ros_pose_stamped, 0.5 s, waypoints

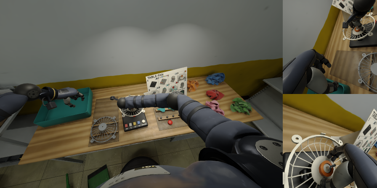R 561 -28 110, 1 -2 -100, 80 -60 2, 56, tips 14 11 125, 23 82 125, 6 82 125, -10 41 65, -21 40 59. L 530 298 304, 6 6 -100, -68 74 0, 26, tips 15 -19 124, 15 -76 125, 6 -44 74, -10 -40 66, -21 -39 60. Camera 125 -16 787, 62 -13 -77, -21 -98 0
right_pose: {position: {x: 0.5613, y: -0.0284, z: 0.1099}, orientation: {x: 0.894, y: 0.448, z: -0.002, w: 0.013}}
right_gripper: {position: 0.0558}
right_thumb: {thumb_x: 0.0145, thumb_y: 0.0110, thumb_z: 0.1245}
right_index: {index_x: 0.0233, index_y: 0.0820, index_z: 0.1251}
right_middle: {middle_x: 0.0062, middle_y: 0.0817, middle_z: 0.1251}
right_ring: {ring_x: -0.0098, ring_y: 0.0408, ring_z: 0.0654}
right_little: {little_x: -0.0211, little_y: 0.0397, little_z: 0.0588}
left_pose: {position: {x: 0.5301, y: 0.2981, z: 0.3042}, orientation: {x: -0.364, y: 0.931, z: 0.015, w: 0.039}}
left_gripper: {position: 0.0260}
left_thumb: {thumb_x: 0.0154, thumb_y: -0.0186, thumb_z: 0.1240}
left_index: {index_x: 0.0155, index_y: -0.0755, index_z: 0.1253}
left_middle: {middle_x: 0.0058, middle_y: -0.0437, middle_z: 0.0741}
left_ring: {ring_x: -0.0098, ring_y: -0.0404, ring_z: 0.0661}
left_little: {little_x: -0.0211, little_y: -0.0389, little_z: 0.0598}

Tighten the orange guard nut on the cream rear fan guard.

right_pose: {position: {x: 0.5613, y: -0.0279, z: 0.1127}, orientation: {x: 0.581, y: 0.814, z: 0.003, w: 0.008}}
right_gripper: {position: 0.0550}
right_thumb: {thumb_x: 0.0150, thumb_y: 0.0116, thumb_z: 0.1245}
right_index: {index_x: 0.0233, index_y: 0.0821, index_z: 0.1251}
right_middle: {middle_x: 0.0062, middle_y: 0.0818, middle_z: 0.1251}
right_ring: {ring_x: -0.0098, ring_y: 0.0403, ring_z: 0.0656}
right_little: {little_x: -0.0210, little_y: 0.0393, little_z: 0.0594}
left_pose: {position: {x: 0.5303, y: 0.2986, z: 0.3044}, orientation: {x: -0.364, y: 0.931, z: 0.015, w: 0.039}}
left_gripper: {position: 0.0262}
left_thumb: {thumb_x: 0.0153, thumb_y: -0.0189, thumb_z: 0.1240}
left_index: {index_x: 0.0154, index_y: -0.0756, index_z: 0.1253}
left_middle: {middle_x: 0.0058, middle_y: -0.0438, middle_z: 0.0743}
left_ring: {ring_x: -0.0099, ring_y: -0.0405, ring_z: 0.0661}
left_little: {little_x: -0.0209, little_y: -0.0388, little_z: 0.0598}
